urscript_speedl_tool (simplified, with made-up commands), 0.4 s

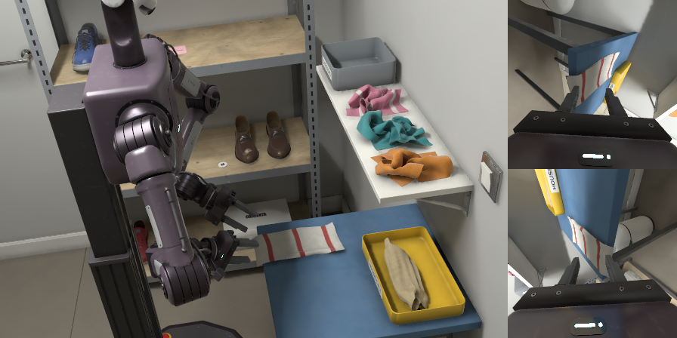R -117 1144 1244, 75 50 43, -50 86 -13, 49. L -122 1144 1379, 82 52 -23, 56 -82 12, 49. Base. Camera 1207, -5 57 82, 100 9 0

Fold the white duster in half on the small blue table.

right: speedl(in_tool([-0.011, 0.087, 0.042, 0.50, 0.02, 0.02]), a=5)
right: rq_move(132)
left: speedl(in_tool([0.008, -0.103, 0.020, -0.57, -0.08, 0.33]), a=5)
left: rq_move(130)
set_base([0.000, 0.000, 0.000])
